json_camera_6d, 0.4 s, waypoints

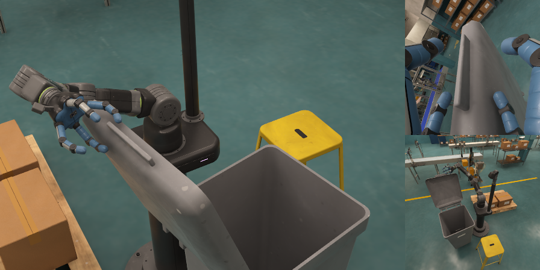R -240 -4 1336, 77 50 -39, 1 61 79, 97, tips 0 -57 146, 57 0 147, 0 56 147, -56 0 147. Camera 2183, -4 -78 -62
{"arm": {"position": [-0.240, -0.004, 1.336], "rotation": [-0.634, 0.618, -0.465, 0.013, 0.610, 0.792], "gripper": 0.097, "thumb": [0.000, -0.057, 0.146], "index": [0.057, 0.000, 0.147], "middle": [0.000, 0.056, 0.147], "ring": [-0.056, 0.000, 0.147]}}

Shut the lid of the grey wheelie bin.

{"arm": {"position": [-0.230, 0.009, 1.339], "rotation": [-0.632, 0.617, -0.469, 0.011, 0.612, 0.791], "gripper": 0.097, "thumb": [0.000, -0.057, 0.146], "index": [0.057, 0.000, 0.147], "middle": [0.000, 0.057, 0.147], "ring": [-0.057, 0.000, 0.147]}}
